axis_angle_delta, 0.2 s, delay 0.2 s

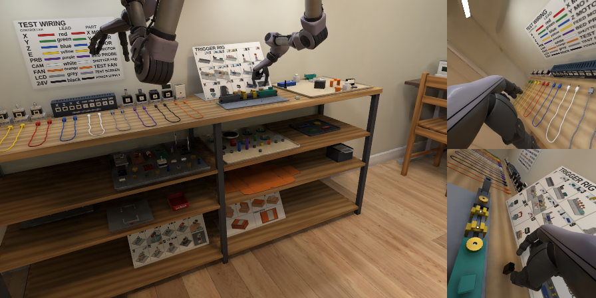R 510 -440 911, 0 0 -100, 77 64 0, 19, tips 15 23 124, 22 70 126, 5 43 74, -11 40 66, -27 38 59. L 472 334 1141, 12 23 -97, -62 -74 -25, 96, tips 15 12 123, 26 -105 124, 5 -106 125, -16 -106 122, -40 -102 103. Base. Camera -702 674 1236, 75 -53 -39, -59 -81 -5

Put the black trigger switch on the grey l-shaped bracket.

right position: -0.1 0.0 -1.3; rotation: -0.32 -0.11 0.94 0.5; gripper: 1.8; thumb: 0.0 0.0 0.0; index: 0.0 0.1 0.0; middle: 0.0 0.0 0.0; ring: 0.0 -0.1 -0.1; little: 0.0 0.0 -0.1
left position: 0.0 0.0 0.0
base: 0.0 0.0 0.0
